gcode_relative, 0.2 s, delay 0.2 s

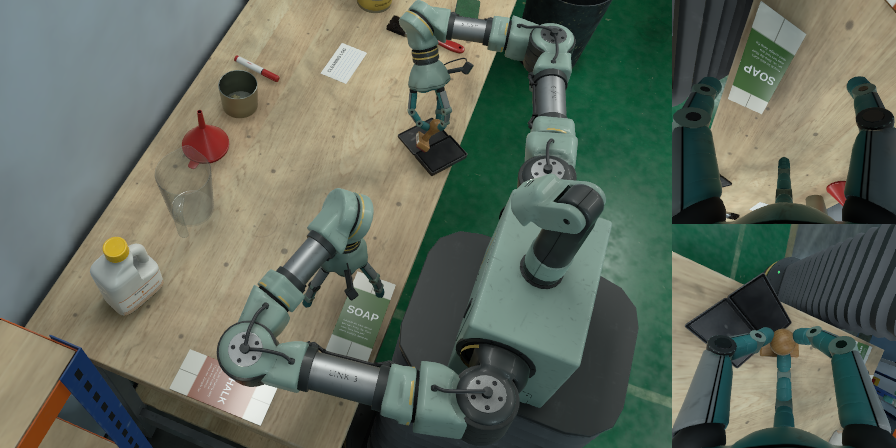R 301 -481 111, -40 37 -84, 15 93 34, 26, tips 0 -22 147, 18 10 146, -18 10 146. L 350 2 148, 0 0 -100, 48 88 0, 142, tips 0 82 147, 71 -41 147, -71 -41 146. Camera 169 615 1401, 16 -49 -85, -93 -37 4

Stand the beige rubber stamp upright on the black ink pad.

T1 G91 G1 X-3.7 Y0.0 Z-0.6 A-2.6 B4.5 C-5.6 S10.8
